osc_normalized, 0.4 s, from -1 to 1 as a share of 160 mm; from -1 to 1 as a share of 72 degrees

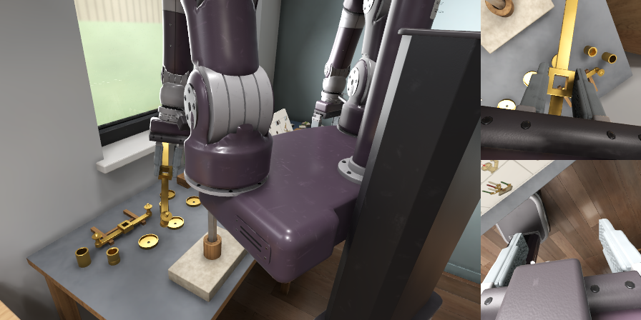R 311 -385 239, 0 0 -100, 0 -100 0, 94. L 328 188 248, -12 25 -96, 32 92 20, 32. Base. Camera -255 400 582, 72 -54 -44, -58 -81 5

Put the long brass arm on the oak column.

[0.000, -0.002, -0.001, 0.000, 0.000, 0.000, -1.00, -0.473, -0.280, -0.001, 0.081, 0.228, -0.413, 1.00, 0.000, 0.000, 0.000]
